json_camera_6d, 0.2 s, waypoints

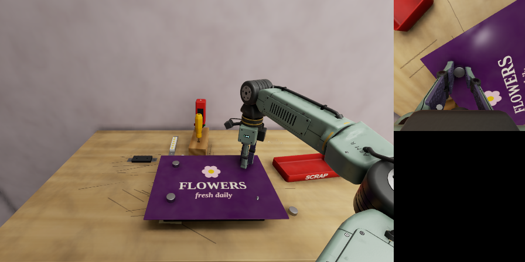R 170 105 632, 0 88 47, -48 41 -77, 23. Base. Camera 479, 0 -88 -48
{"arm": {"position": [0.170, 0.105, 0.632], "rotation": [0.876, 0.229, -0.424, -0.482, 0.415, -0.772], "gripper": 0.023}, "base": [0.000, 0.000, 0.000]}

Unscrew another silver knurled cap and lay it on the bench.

{"arm": {"position": [0.170, 0.104, 0.632], "rotation": [0.926, -0.183, 0.331, 0.378, 0.442, -0.813], "gripper": 0.000}, "base": [0.000, 0.000, 0.000]}
